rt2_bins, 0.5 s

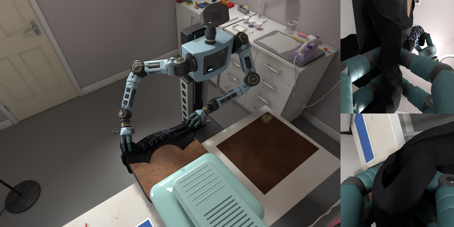R 182 -731 853, 75 -40 -53, -47 25 -85, 1, tips 18 -5 132, 19 12 132, -19 10 132, -19 -6 132. L 230 -299 836, 6 -98 -20, 1 -20 98, 0, tips 18 0 128, 19 -16 129, -19 -18 130, -19 0 128. Camera 996 -824 1991, -59 31 -74, 53 85 -7

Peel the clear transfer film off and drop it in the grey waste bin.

0 137 128 128 128 128 128 255 128 128 128 128 128 128 128 128 128 128 128 128 137 128 128 128 128 128 255 128 128 128 128 128 128 128 128 128 128 128 128
